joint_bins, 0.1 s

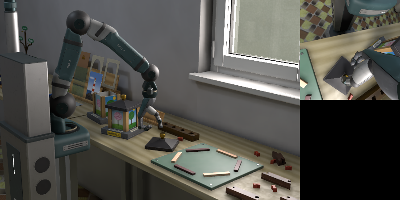R joints 27 7 125 48 -149, 390 -205 85, 31 -51 -80, -42 68 -60, 32, tips 15 22 124, 23 67 97, 5 70 104. Torso joints 496. Base. Camera -761 -1630 710, 60 76 -26, 79 -62 1

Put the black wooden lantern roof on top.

128 131 125 128 128 84 128 128 128 128 128 128 128 128 128 128 128 128 128
